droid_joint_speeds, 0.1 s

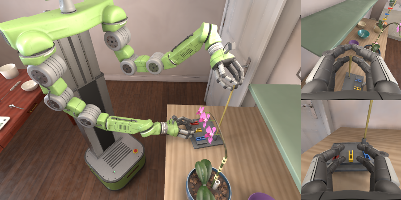R joints -29 -7 44 53 65 -29 38, 604 194 64, 62 75 -22, 77 -64 0, 30, tips 18 -23 146, 18 23 146, -18 23 146, -18 -23 146. L joints 17 22 70 44 70 -102 93, 726 233 392, 79 -41 -47, -46 -89 0, 0, tips 18 7 146, 18 -6 146, -18 -10 147, -18 10 147. Torso joints 682. Base. Camera 851 -373 826, -51 53 -68, 75 66 -5

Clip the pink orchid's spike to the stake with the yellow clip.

[-0.03, 0.26, -0.29, -0.10, 0.20, 0.10, -0.27, 0.76, 0.000, 0.000, 0.000, 0.000, 0.000, 0.000, 0.000, 0.000, 0.000, 0.000, 0.000, 0.000, -0.20, 0.52, -0.05, -0.32, -0.14, -0.05, 0.22, 1.00, 0.000, 0.000, 0.000, 0.000, 0.000, 0.000, 0.000, 0.000, 0.000, 0.000, 0.000, 0.000, 0.000, 0.000, 0.000, 0.00]
